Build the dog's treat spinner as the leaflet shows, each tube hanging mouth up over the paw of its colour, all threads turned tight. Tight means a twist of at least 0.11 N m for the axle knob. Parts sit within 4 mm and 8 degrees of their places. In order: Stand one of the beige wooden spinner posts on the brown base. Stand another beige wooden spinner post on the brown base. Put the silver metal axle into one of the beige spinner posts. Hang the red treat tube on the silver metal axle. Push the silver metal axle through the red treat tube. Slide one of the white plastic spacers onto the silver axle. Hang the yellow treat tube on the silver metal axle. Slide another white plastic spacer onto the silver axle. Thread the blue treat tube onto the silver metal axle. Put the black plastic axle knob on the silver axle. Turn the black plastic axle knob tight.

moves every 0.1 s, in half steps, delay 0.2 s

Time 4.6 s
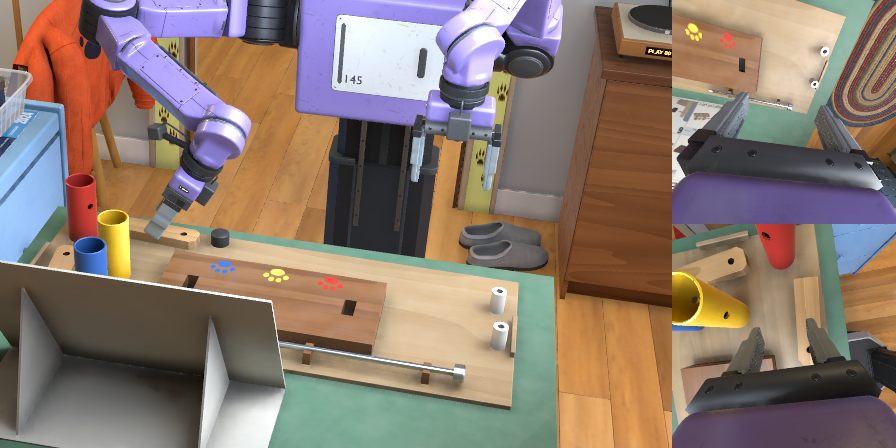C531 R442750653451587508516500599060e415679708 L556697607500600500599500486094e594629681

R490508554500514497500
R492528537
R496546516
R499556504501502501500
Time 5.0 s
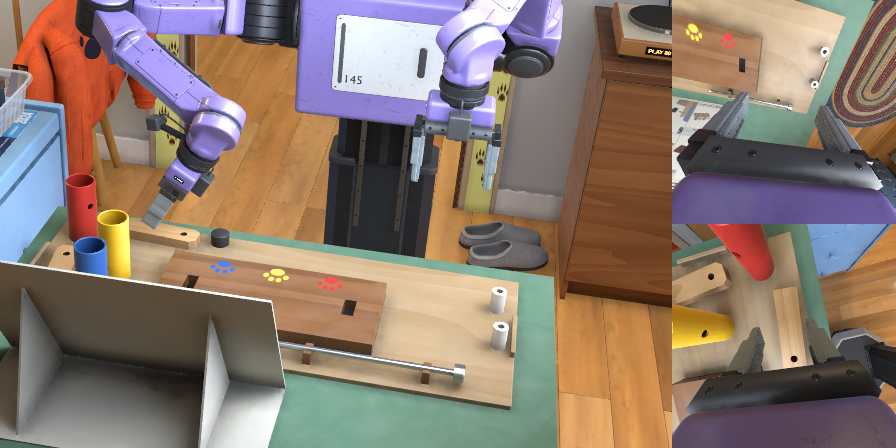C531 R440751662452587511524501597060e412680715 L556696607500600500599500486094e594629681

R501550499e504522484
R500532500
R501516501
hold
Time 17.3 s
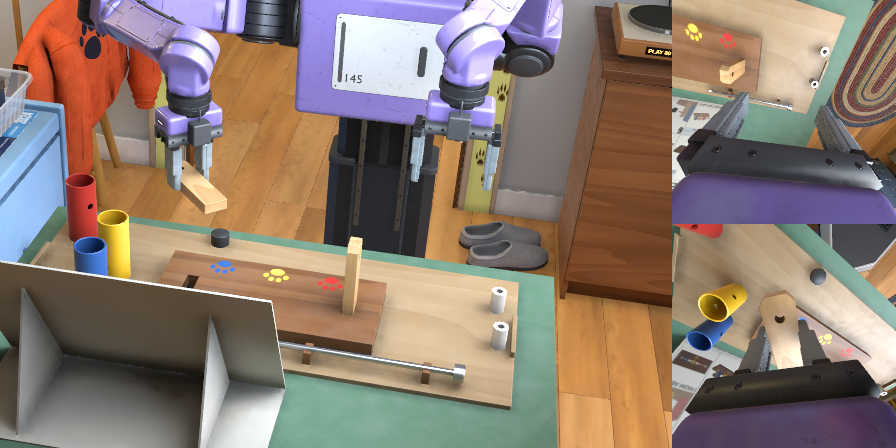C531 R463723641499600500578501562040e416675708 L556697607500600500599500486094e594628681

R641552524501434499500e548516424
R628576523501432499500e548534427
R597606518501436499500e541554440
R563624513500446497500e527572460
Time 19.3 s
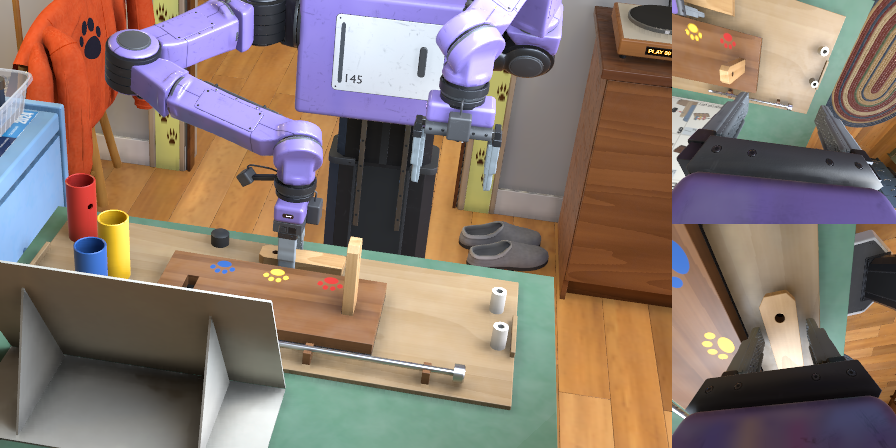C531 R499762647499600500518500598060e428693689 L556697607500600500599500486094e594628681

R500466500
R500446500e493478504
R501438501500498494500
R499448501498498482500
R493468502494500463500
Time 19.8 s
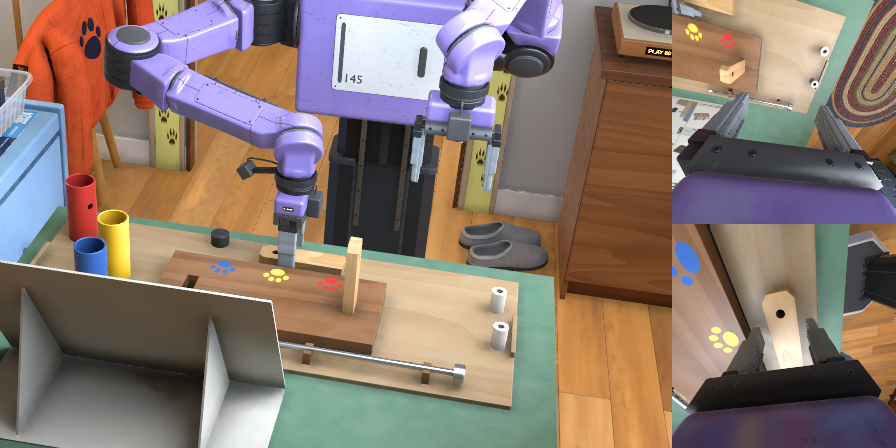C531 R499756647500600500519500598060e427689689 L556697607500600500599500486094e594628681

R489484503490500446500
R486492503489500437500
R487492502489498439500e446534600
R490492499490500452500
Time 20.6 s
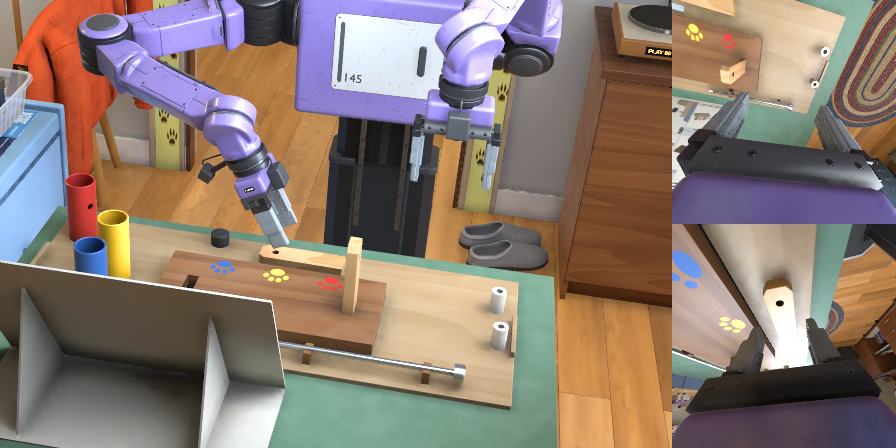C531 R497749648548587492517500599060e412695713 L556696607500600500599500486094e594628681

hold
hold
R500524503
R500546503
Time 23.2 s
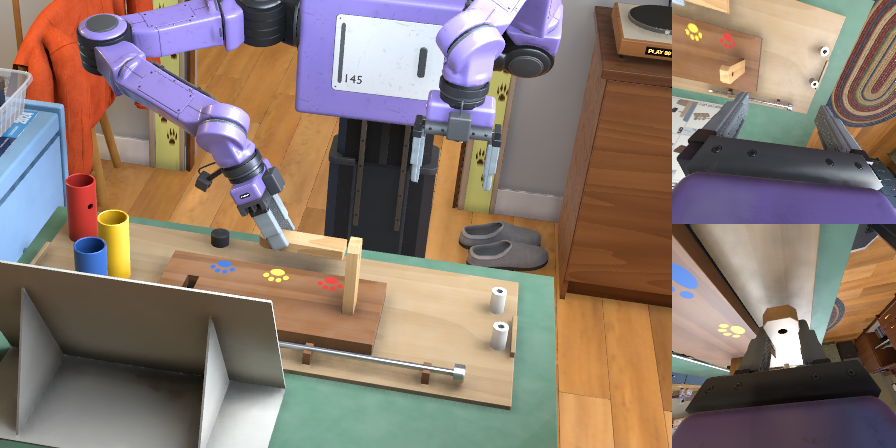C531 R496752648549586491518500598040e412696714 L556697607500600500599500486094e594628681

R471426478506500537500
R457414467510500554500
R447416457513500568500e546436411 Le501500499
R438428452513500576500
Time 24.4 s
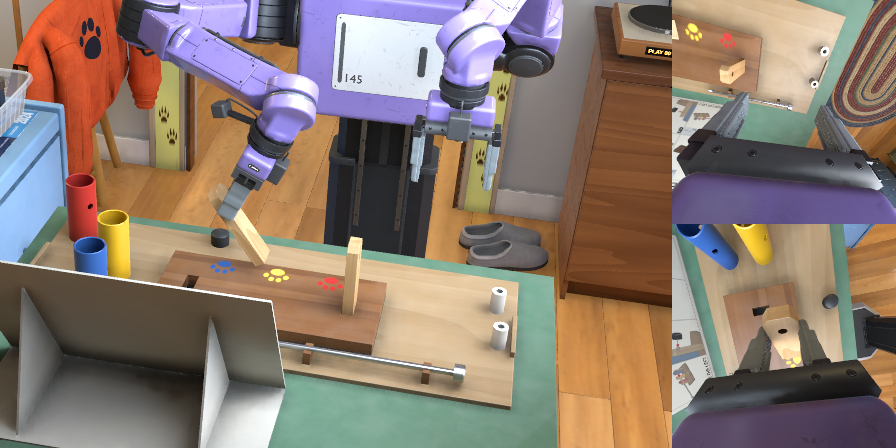C531 R471727629449585510518499598040e443667681 L556697607500600500599500486094e594628681

R454502461508500561500e605486465
R467506471505498544500e580500474
R480506483502498524500e545504485
hold
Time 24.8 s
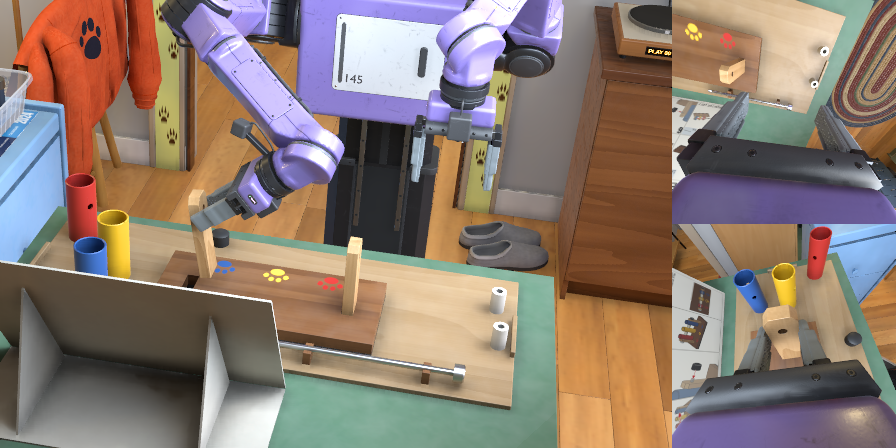C531 R462727621419556516518499598040e462662674 L556697607500600500599500486094e594628681

R499500499500500503500
hold
R500500500
R500502500
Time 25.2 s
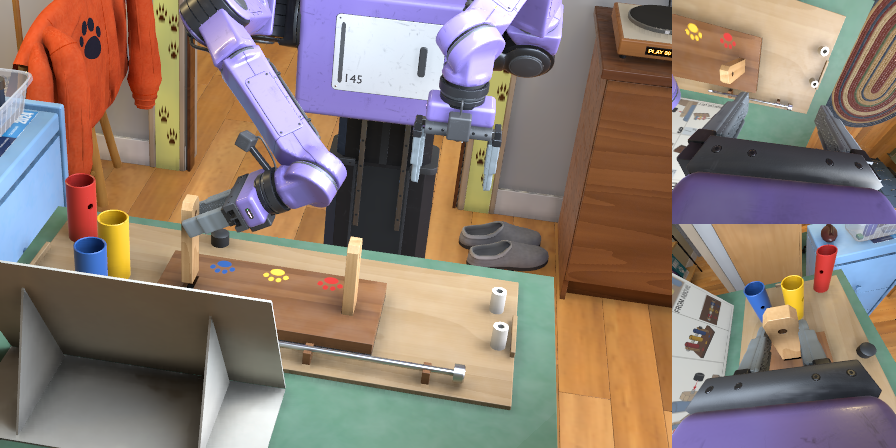C531 R460727620415550516518500598040e464663673 L556697607500600500599500486094e594628681

R499512501
R499522501
R499530501
R500532500
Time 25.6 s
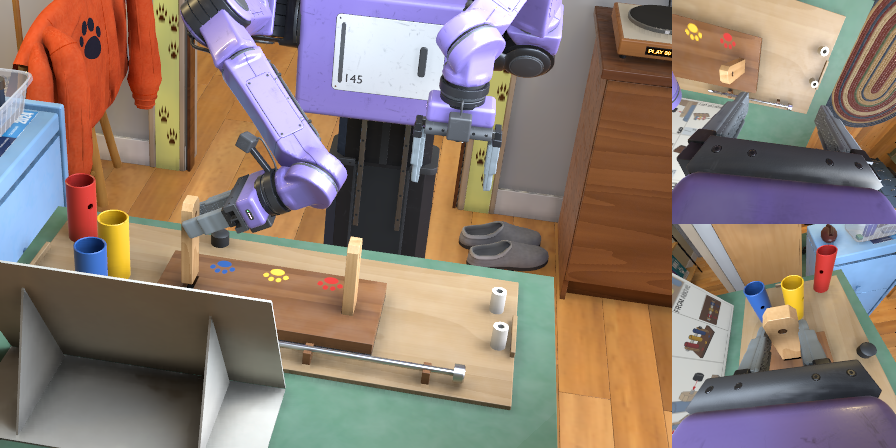C531 R460729620415550516518500598040e464664673 L556697607500600500599500486094e594628681

R500530500
R500528500
R500516500
R500508500
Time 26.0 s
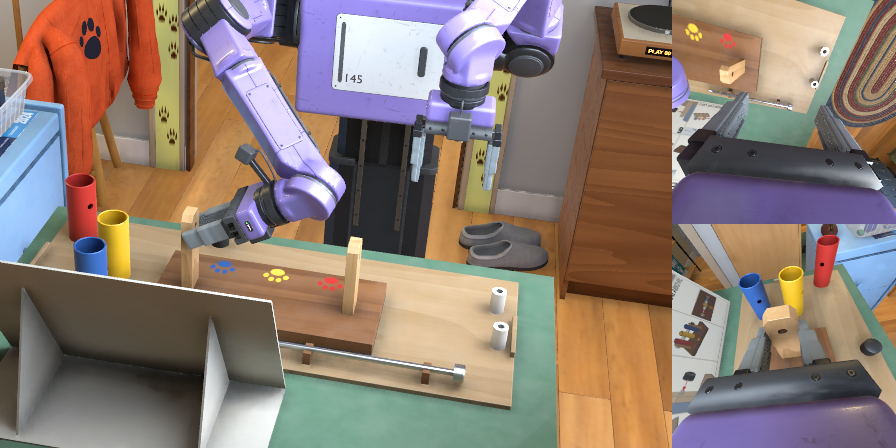C531 R460734620415550516518499598040e465667672 L556697607500600500599500486094e594628681

hold
hold
hold
R500502500501500499520
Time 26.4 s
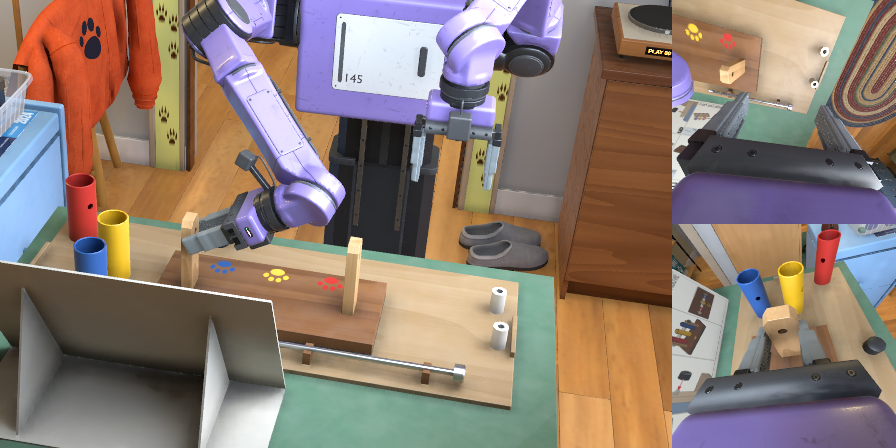C531 R460735620415550516518500598040e465668671 L556696607500600500599500486094e594628681

hold
hold
hold
R510492498
R527478495
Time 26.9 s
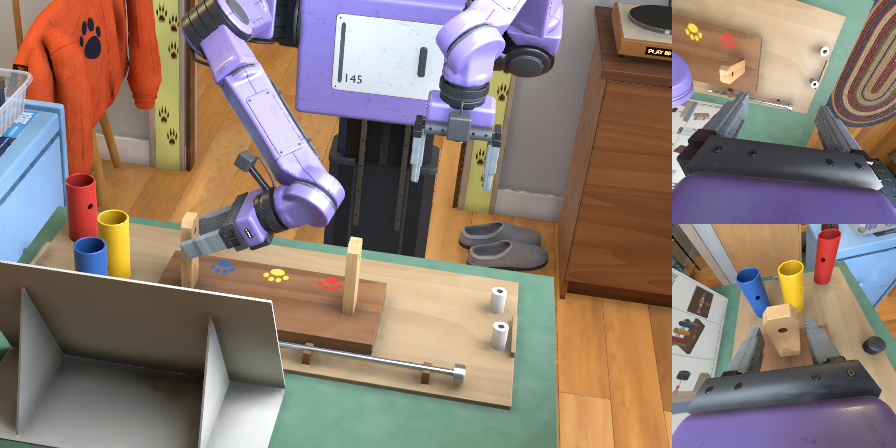C531 R460736620415550516518499598060e465668671 L556697607500600500599500486094e594628681

R545462493e534484499
R559450490e545480499
R568452504498500493500e536468506
R571464532495500479500e506452517
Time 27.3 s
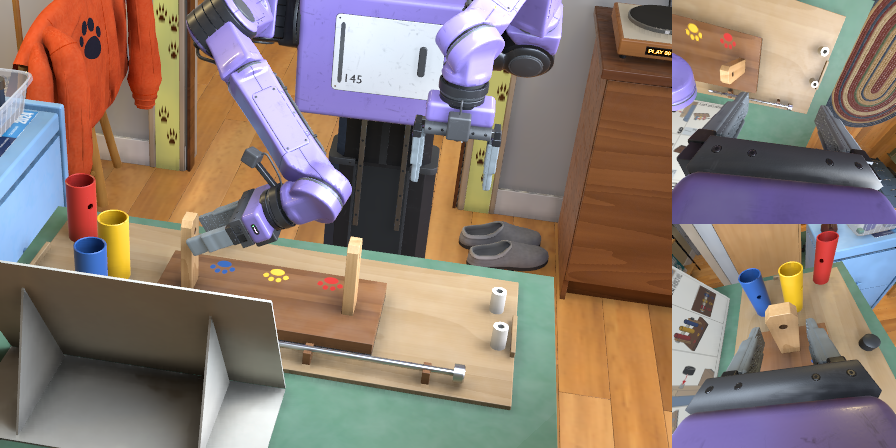C531 R465732619415550516518499598060e470665671 L556697607500600500599500486094e594629681

R578478563494500463500e474442527
R588484587492500453500e450440535
R600488601490500446500e441448538 L497504497499492501460
R606488607490502444500e439458538 L494516486497478500460
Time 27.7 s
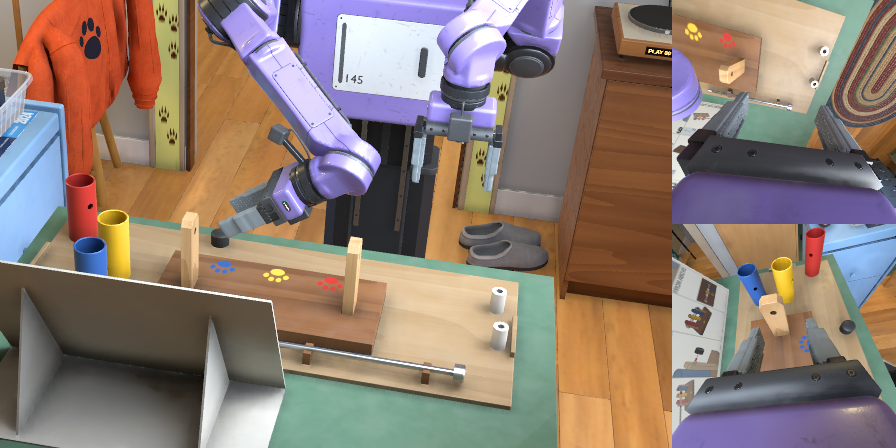C531 R478726625423562514517499599060e468656675 L556697607500600500599500486094e594628681

R608490607492502442500e439472535 L491536472494456500460
R610490605493502444500e441484530 L483554457492436503473
R610490605493502444500e444494527 L478570448490422504500
R610490605490502444500e448502522 L475578443489416506500
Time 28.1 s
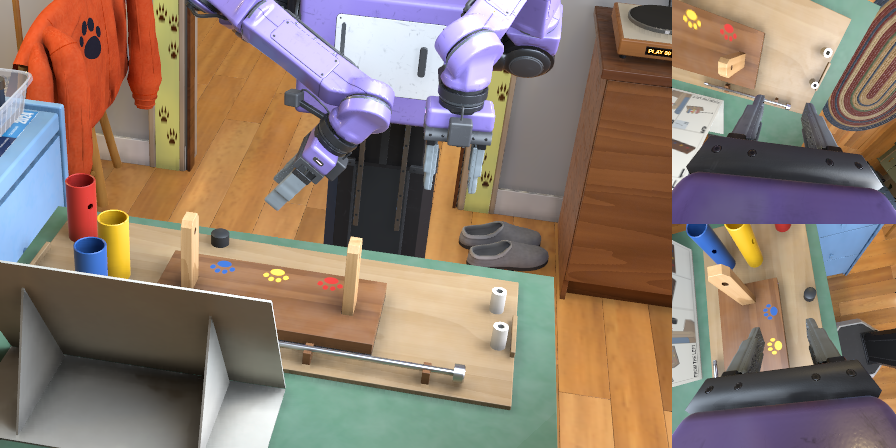C531 R497724643447585509517500599060e457650681 L555700604500600498600500503036e590631679

R608490604490500444500e452508518 L476584441490414507500
R606488601492500445500e461512512 L477588440489414509500
R593490588493500452500e469514506 L477594440489414512500
R572492569496500463500e480512503 L477600440488414513500
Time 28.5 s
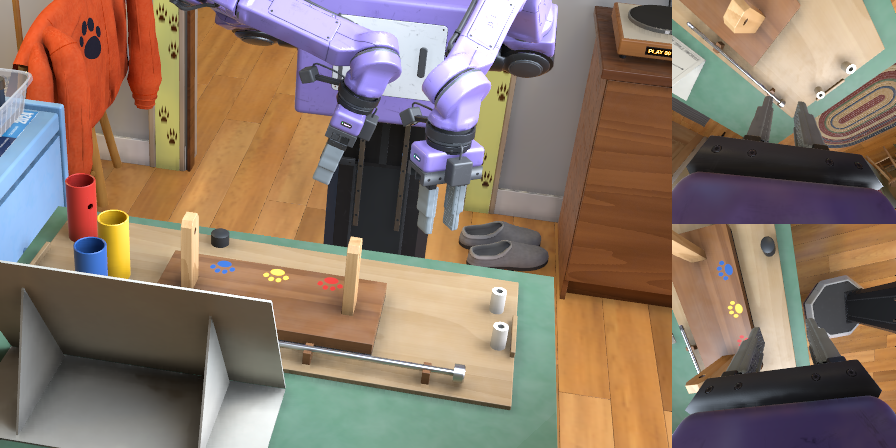C531 R516722661478598503517501599060e449650685 L551714594499600493586505551032e581639672

R549494544499500475500 L476608441489414514500e472576457
R526498522 L476618441489416514500e485586452
L479616450490428513500e489586456
L485598464493448510500
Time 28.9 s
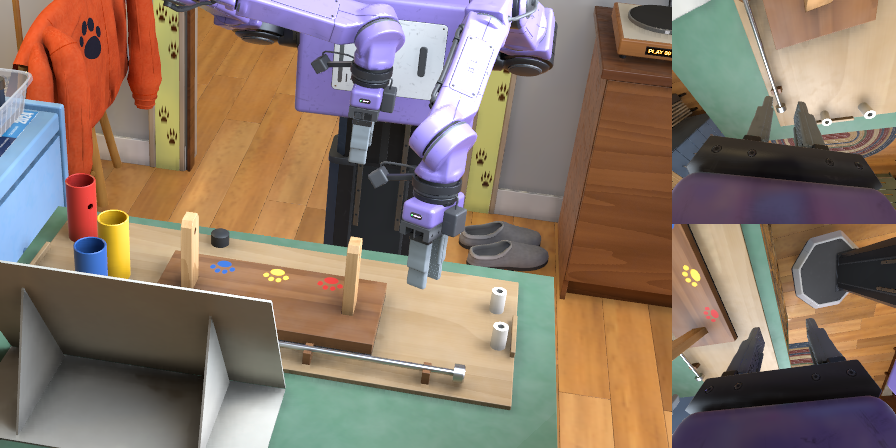C531 R528720673498600500517500599060e447652685 L547732584497599486548513587032e576652665

L491568478494470506500
L496534490496486504500
hold
hold
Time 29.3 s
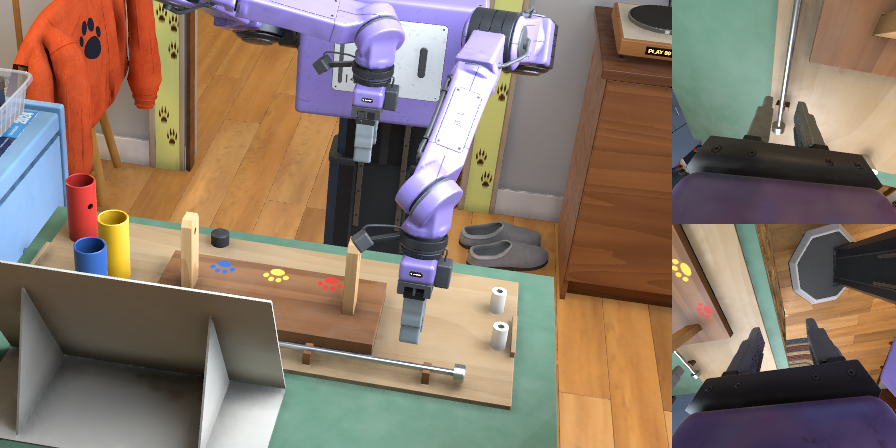C531 R529721673500600501517500599060e447652685 L544748577497598482519518597032e574663660

hold
R500500500
L500512497
L498534493
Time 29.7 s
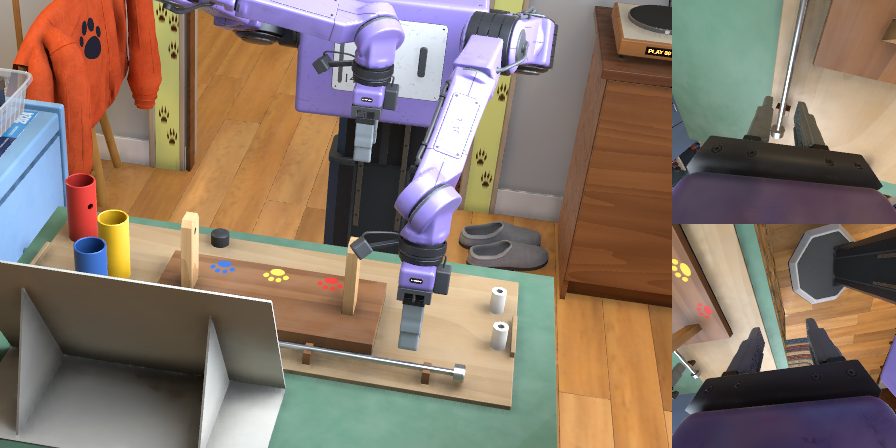C531 R529721673500600500517500599060e447652685 L544749577496598481518519597032e574663660

L498554490
L497562489
L498550490
L500530494
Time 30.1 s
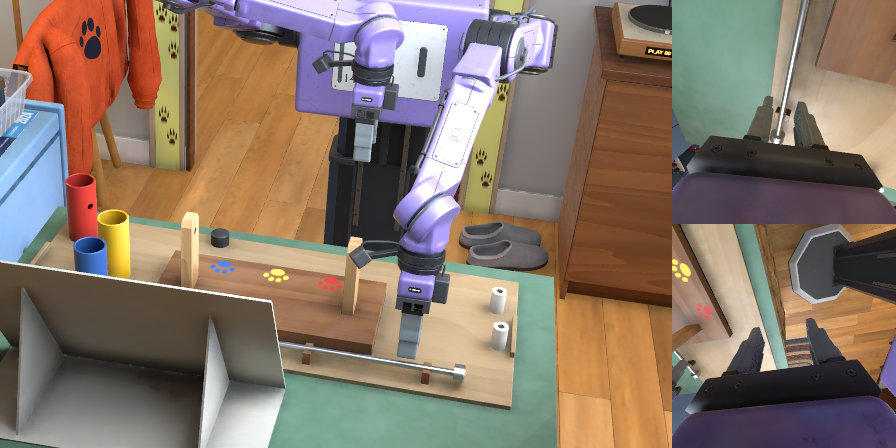C531 R529721673500600500517500599060e447652685 L544755576496598481518519597032e574669658

hold
L500502500500500500500
hold
hold
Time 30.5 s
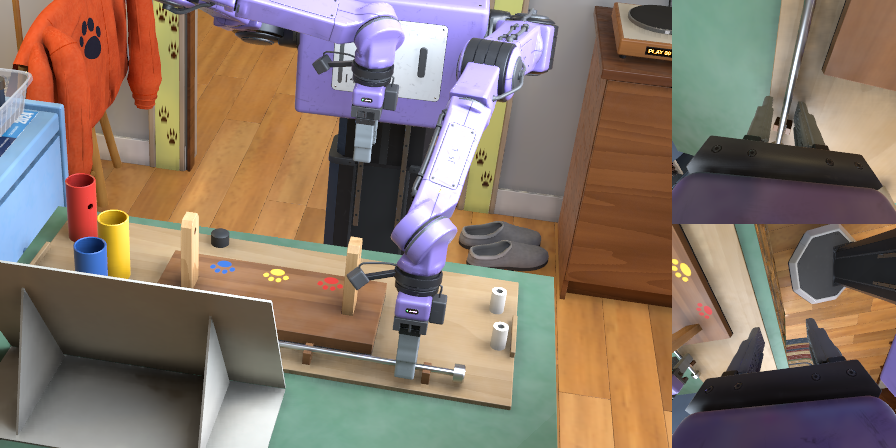C531 R529721673500600500517500599060e447652685 L544760575496598481518519597032e574673657

L500498500500500500468
hold
hold
hold
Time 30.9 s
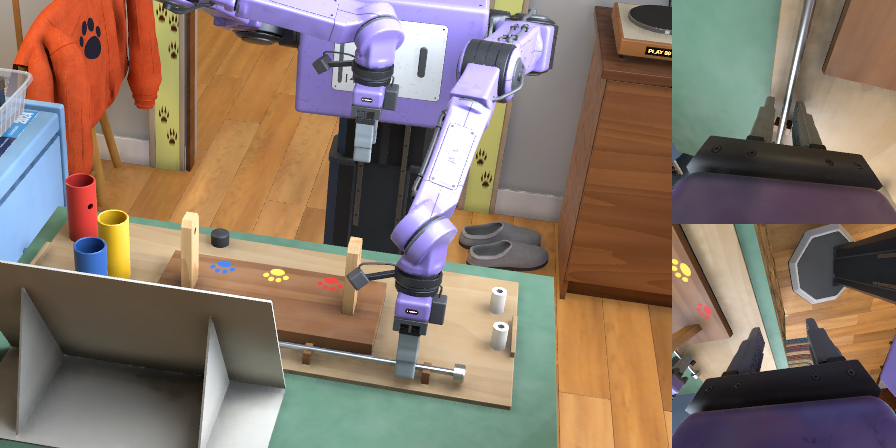C531 R529721673500600500517500599060e447652685 L544760575497598482518519597009e574673657

L499492499
L499474499
L499458499
L500452500
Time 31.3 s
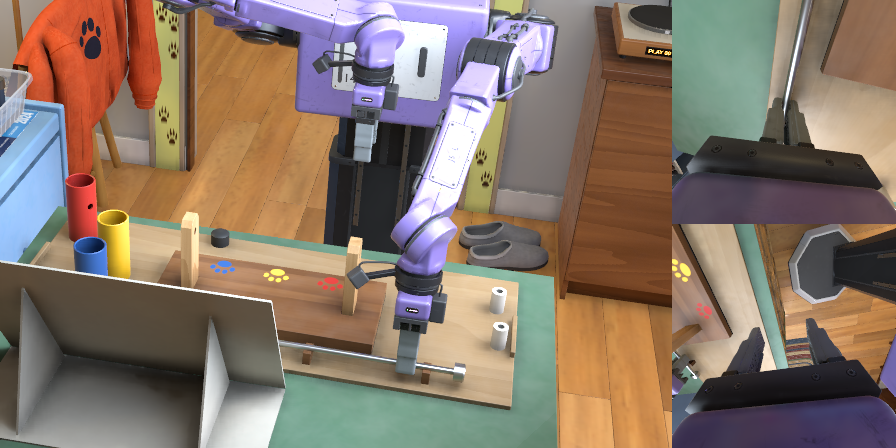C531 R529721673500600501517500599060e447652685 L544759575497598482518519597009e574672658

L501458501
L501476501
hold
hold
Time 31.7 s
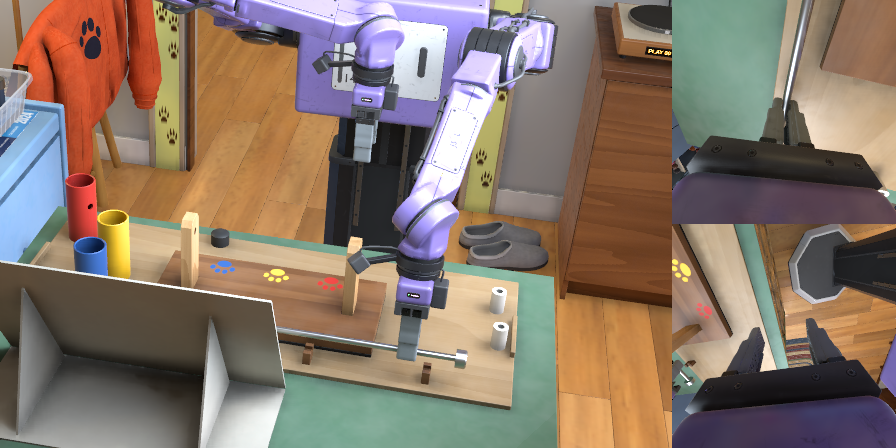C531 R529721673500600500517500599060e447652685 L544752575497598481518519597009e574667659

hold
hold
R500480500 L499472501
R500458500 L500440500
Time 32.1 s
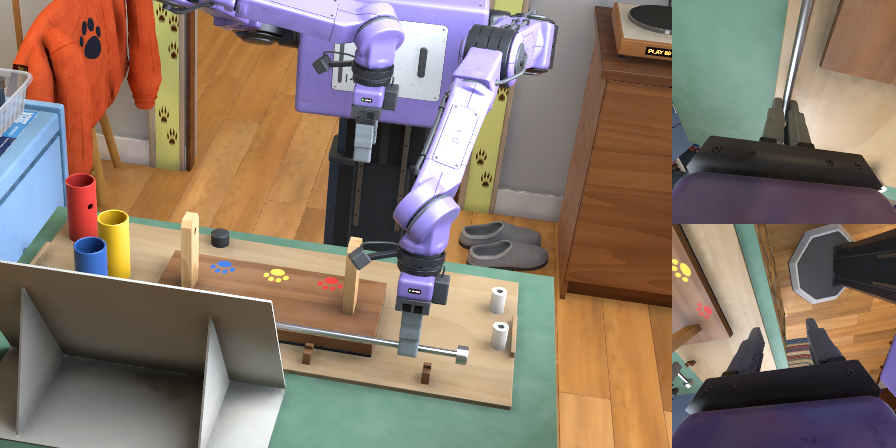C531 R529721673500600501517500599060e447652685 L544751575497598481518519597009e574667659

R500432500 L503398503
R500420503e498468526 L513372510
R500424503e499472521 L534362522503500500500
R500442503500500500500 L562372537507500498500
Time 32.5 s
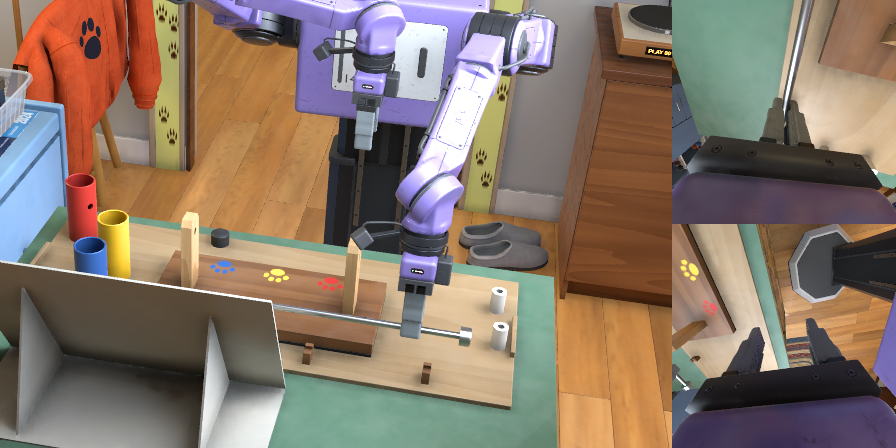C531 R528711673500600500517500599060e446647689 L545737575497598481518519597009e575659661

R501466501 L593404556513500498500
L616440570516500498500
L630476578518498498500
L632506579520498497500
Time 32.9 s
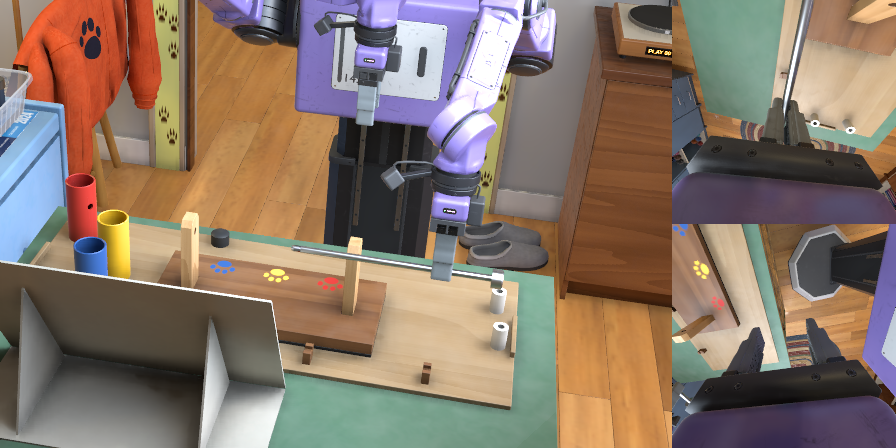C531 R528703673500600500517500599060e446645691 L559719583497599486518514597009e583642669

L613548570520500497500
L588580556518500495500
L553590534
L526576516507500498500
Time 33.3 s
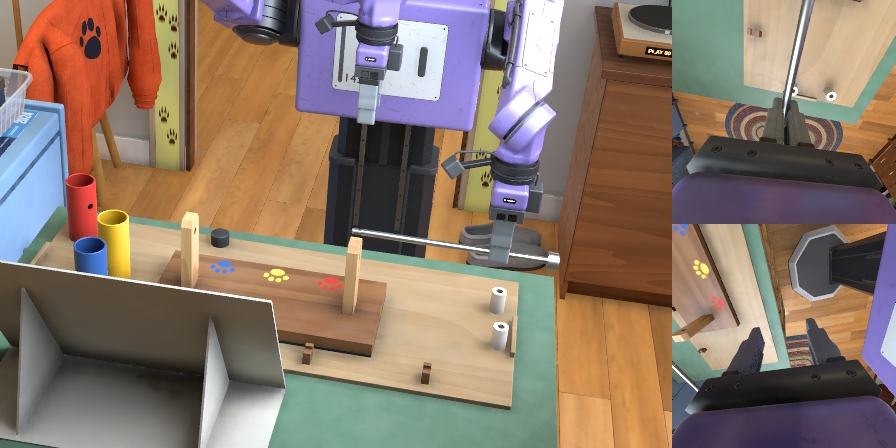C531 R529703673500600500517500599060e447645691 L579724596499600497518504598009e592635673

R499500499 L507548507
L500520503
L500504503500500500500
hold
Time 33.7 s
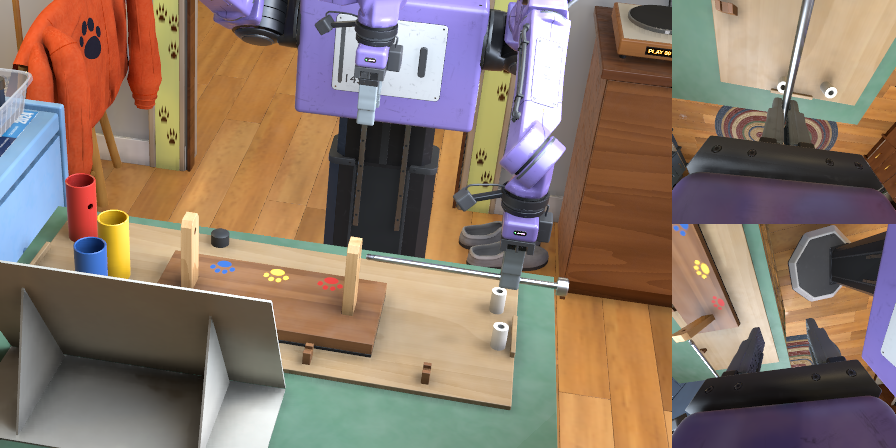C531 R529703673500600500517500599060e447645691 L582735598500600500518500598009e593638670

hold
L490498502
L480498503
L470498505
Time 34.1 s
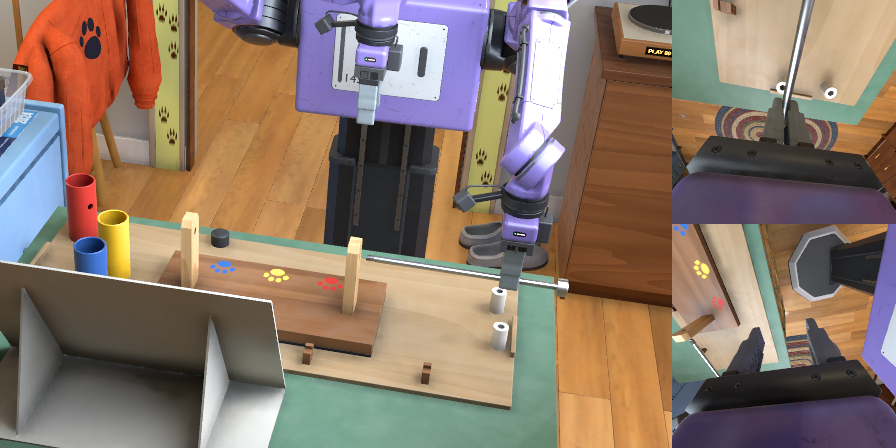C531 R529703673500600500517500599060e447645691 L582735598500600500518500598009e593638670

L468498505
L466498506
L469500506
L470500505
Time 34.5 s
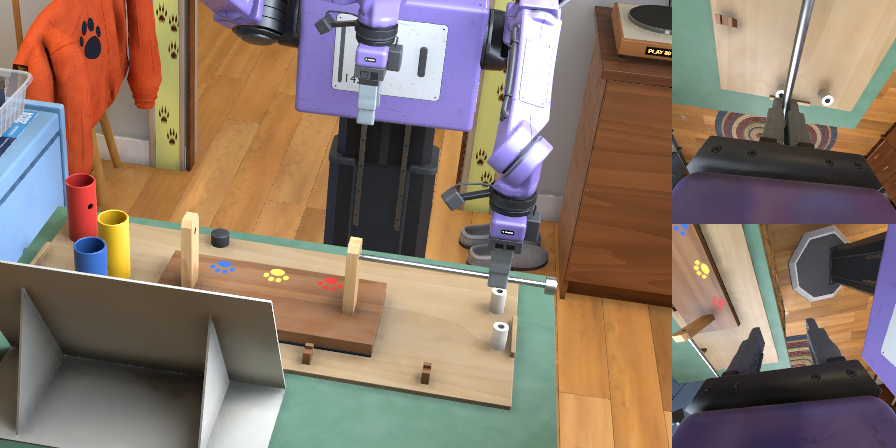C531 R528703673500600500517500599060e447645691 L576734599500600500518500598009e590638671

L473500505
hold
L490498502
hold
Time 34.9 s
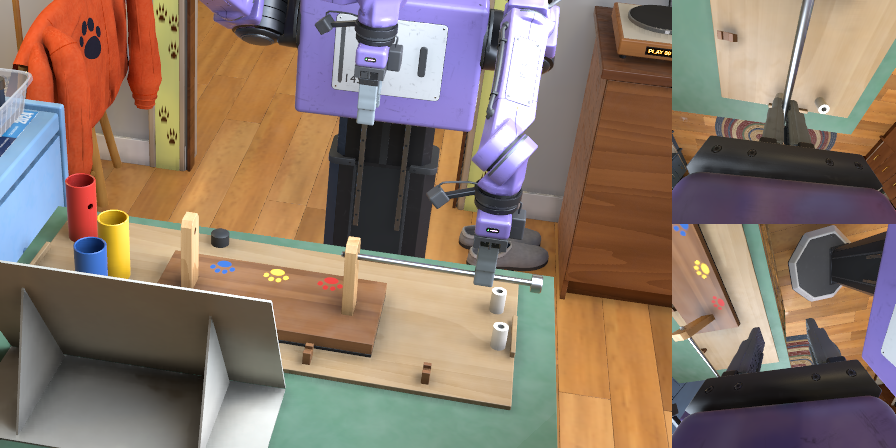C531 R529703673500600500517500599060e447645691 L572735600500600500518500598009e588638671

hold
hold
L480500503
L459500508
L435500513e470506505
